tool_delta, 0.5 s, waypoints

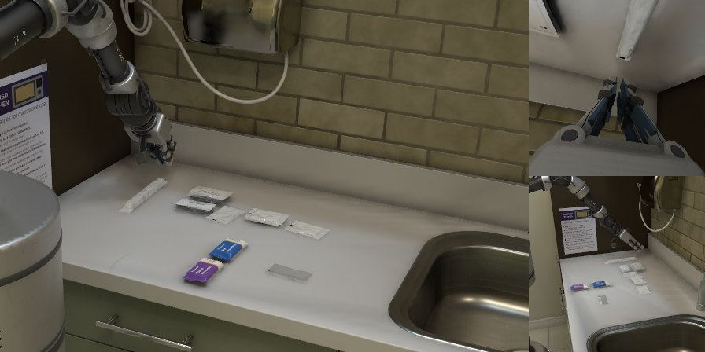R -195 701 1915, 23 70 68, -95 0 32, 9. Camera 768, 2 36 93, 100 -5 0

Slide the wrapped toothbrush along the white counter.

R518500532500500500501
